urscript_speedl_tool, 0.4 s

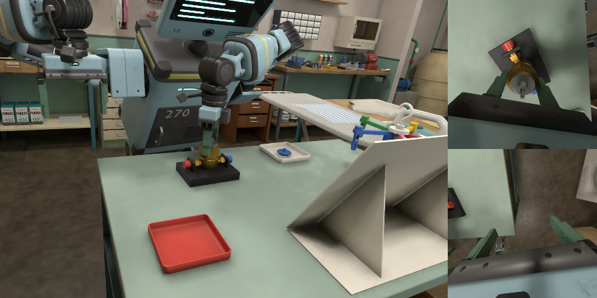R -317 221 706, 0 100 0, -84 0 -55, 110. L -7 326 814, 0 100 0, 22 0 98, 57. Base. Camera 411, 4 37 93, 100 -10 0

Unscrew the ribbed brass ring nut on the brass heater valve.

speedl(in_tool([0.000, 0.000, 0.000, 0.00, 0.00, 0.00]), a=5) # right
rq_move(0) # right
speedl(in_tool([-0.003, -0.001, -0.001, -0.01, 0.00, -1.32]), a=5) # left
rq_move(145) # left
set_base([0.000, 0.000, 0.000])
